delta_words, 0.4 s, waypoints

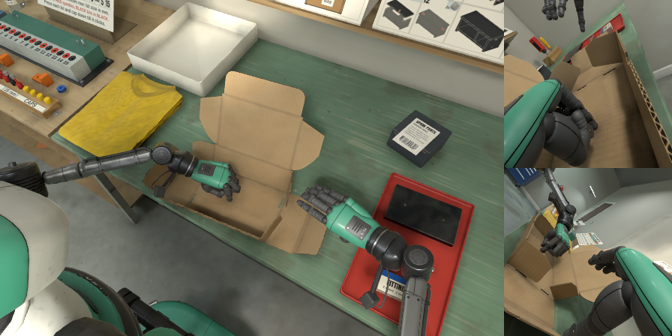R 118 707 338, -29 74 61, -74 -58 35, 96, tips 15 -12 123, 21 106 124, 4 106 125, -12 107 122, -27 103 103. L -107 823 453, 35 93 -10, -91 36 22, 0, tips 21 -44 80, 18 -43 123, 6 -44 74, -10 -40 66, -23 -38 59. Base. Camera 838, -5 83 56, 100 6 0

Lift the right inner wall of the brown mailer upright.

R right 36 down 26 near 15 tipaway 3 ccw 3 tipleft 6 close 32t499522502i500478501m500482500r500485499l500484506 L left 4 down 11 away 2 tipleft 1t499500500i502508496m500500500l500500500 B500500500
